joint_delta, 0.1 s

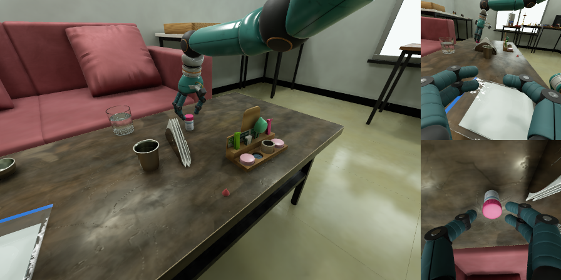R joints 82 48 -32 42 57 -72 -84, 697 -395 70, 20 -1 -98, 3 100 0, 45, tips 0 -31 146, 12 31 147, -12 31 147. L joints 80 63 -96 61 24 74 129, 524 197 117, 11 -99 -6, -99 -11 4, 34, tips 0 26 130, 12 -25 131, -12 -25 130. Torso joints 278. Base. Head -39 32. Camera 154 -56 340, 66 -54 -52, -63 -78 0

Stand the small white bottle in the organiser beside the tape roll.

R500489499479497515491499i500500500m500500500 L500500500500500500500501t500500500i500500500m500500500 B500500500
